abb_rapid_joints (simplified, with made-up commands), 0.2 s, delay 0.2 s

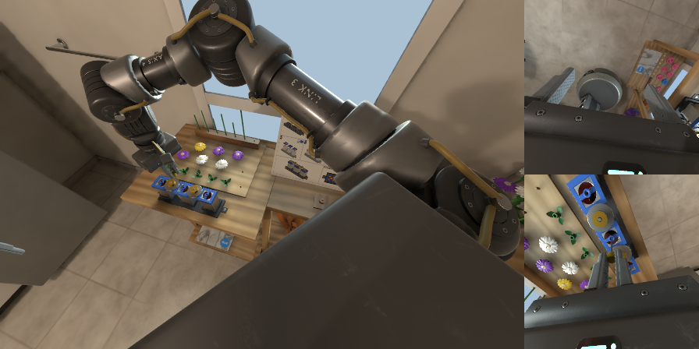R joints 107 -7 -115 74 -68 23 147, 554 12 195, 0 0 -100, -41 91 0, 12. L joints 119 56 -128 106 -73 12 -1, 481 441 202, 0 0 -100, 68 -74 0, 110. Torso joints 812. Base. Head -34 54. Camera 111 -41 648, 49 -33 -81, -56 -83 0
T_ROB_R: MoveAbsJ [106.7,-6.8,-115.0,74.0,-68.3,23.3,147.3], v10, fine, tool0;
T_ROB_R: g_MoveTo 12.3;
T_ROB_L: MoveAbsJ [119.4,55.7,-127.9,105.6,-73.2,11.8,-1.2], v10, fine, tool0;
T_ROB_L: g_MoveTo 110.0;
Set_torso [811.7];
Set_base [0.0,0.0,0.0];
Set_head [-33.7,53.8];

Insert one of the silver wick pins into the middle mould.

T_ROB_R: MoveAbsJ [105.8,-6.8,-115.3,73.9,-67.9,22.5,147.3], v30, fine, tool0;
T_ROB_R: g_MoveTo 0.0;
T_ROB_L: MoveAbsJ [119.3,55.6,-127.9,105.5,-73.2,11.8,-1.2], v10, fine, tool0;
